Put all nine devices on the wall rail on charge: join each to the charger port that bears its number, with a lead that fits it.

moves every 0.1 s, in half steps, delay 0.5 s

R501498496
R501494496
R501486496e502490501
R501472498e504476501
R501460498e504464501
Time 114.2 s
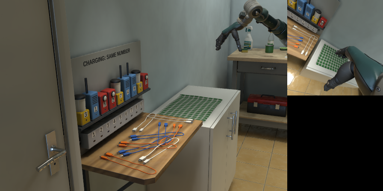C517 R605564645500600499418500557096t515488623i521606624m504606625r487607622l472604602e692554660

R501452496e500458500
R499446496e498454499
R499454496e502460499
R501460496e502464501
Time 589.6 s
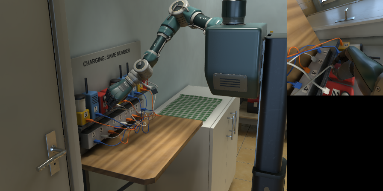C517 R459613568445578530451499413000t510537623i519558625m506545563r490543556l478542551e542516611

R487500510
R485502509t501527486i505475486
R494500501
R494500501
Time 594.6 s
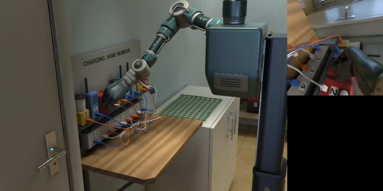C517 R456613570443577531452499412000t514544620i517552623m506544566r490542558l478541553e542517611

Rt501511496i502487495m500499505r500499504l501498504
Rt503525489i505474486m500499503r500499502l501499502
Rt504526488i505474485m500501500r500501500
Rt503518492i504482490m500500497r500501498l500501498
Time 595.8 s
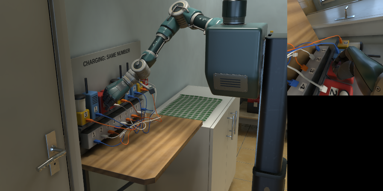C517 R456613569444577531452500412000t514544620i519553624m507545562r489543556l478542550e541517611

Rt503521490i505481489m500501498r500501498l500501498
Rt503512495i504489495m500500497
Rt502502499i502497499m500500497r500501498l500501498
Rt501493502i500505503m500500497r500501498l500501498
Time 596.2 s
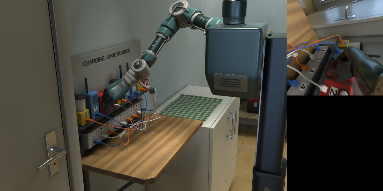C517 R456613570444577531452500412000t515539621i517556625m507545564r489542557l478541552e542517611

Rt499491502i496507503m500501499r500501499l500501500
Rt500493502i498505502m500500502r500499501l501499502
Rt501507498i501491496m500499505r501499503l501498504
Rt503522491i504477488m500499504
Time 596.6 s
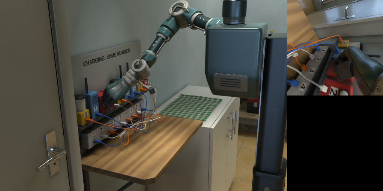C517 R456613570443577531452500412000t514545620i518553623m507545564r489543557l478542551e542517611

Rt504528487i505472484m500500501r500500501l500500501
Rt503521490i505480489m500501497r500501498l500501499
Rt503512494i504488494m500500497l500501498
Rt502503498i502497499m500500497r500501498l500501498
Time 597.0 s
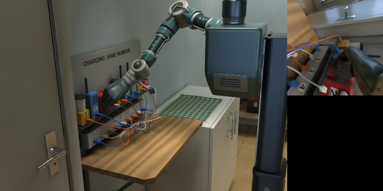C517 R456613569444577531452500412000t514538622i517559626m507545562r489543556l478542550e541517611

Rt501494501i499505502m500501497r500501498l500501498
Rt500491502i495507503m500501499r500501499l500501500
Rt500493502m500500503r500499502l501499502
Rt501507498i501492497m500499505r500498503l501498504
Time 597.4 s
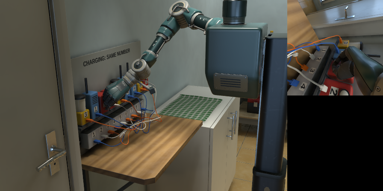C517 R456613570444577531452500412000t513544620i517552623m507545565r490542557l478541552e542517611

Rt503522491i504477488l501499503
Rt504528487i505472484m500500501r500500501l500500501
Rt503521490i505480488m500500497r500501498l500501499
Rt503512495i504488494l500501498
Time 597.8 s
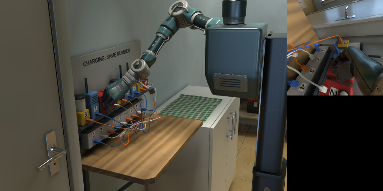C517 R456613569444577531452500412000t514540621i518556625m507546561r490544555l478542550e541517611

Rt503502499i502496499m500500497r500501498l500501498
Rt501493502i499504502m500501497r500501498l500501498
Rt500491503i495507503m500501499r500501499l500501500
Rt500493502m500500503r500500501l501499502
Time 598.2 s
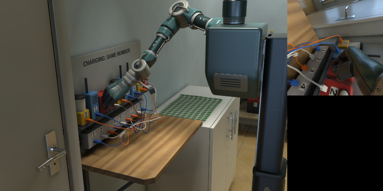C517 R456613570444577531452500412000t514544620i517552623m507545566r490542558l479541553e542517611

Rt502507497i501492496m500499505r500499503l501498503
Rt503522491i504477489
Rt504528487i505473484m500500501r500500501l500500501
Rt503521490i505480489m500500497r500501498l500501499
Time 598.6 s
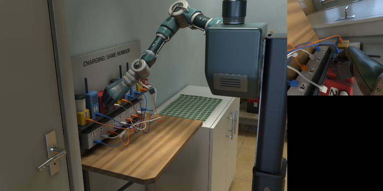C517 R456613569444577531452500412000t514542621i519554625m507545561r490543556l478542550e541517611

Rt503511495i504488494l500501498
Rt503502499i502496499m500500497r500501498l500501498
Rt501493502i499504502m500501497r500501498l500501498
Rt500492502i495507502m500501499r500501499l500501500
